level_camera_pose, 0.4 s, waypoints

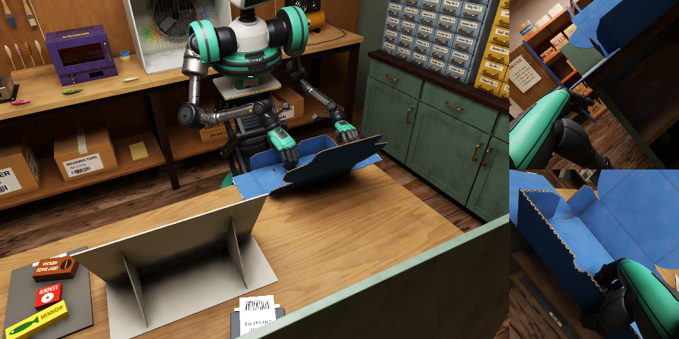R 77 769 1117, 1 100 -1, 67 -1 -75, 37, tips 15 19 124, 21 74 124, 4 69 124, -13 70 122, -28 73 109. L 338 858 1306, 10 82 -56, -14 57 81, 96, tips 15 12 123, 21 -105 125, 4 -107 126, -12 -106 121, -28 -104 102. Base. Camera 1584, -4 58 81, 100 6 0
R519692529501600499567499425037t500500500i500500500m500500500r500500500l500500500 L584714576510582444486557581096t500500500i500500500m500500500r500500500l500500500 B500500500

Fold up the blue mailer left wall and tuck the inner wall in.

R519696529497600502567503426022t500512498i500499501m500502501 L587715571511582444484557580096t500500501i500499500r500500499
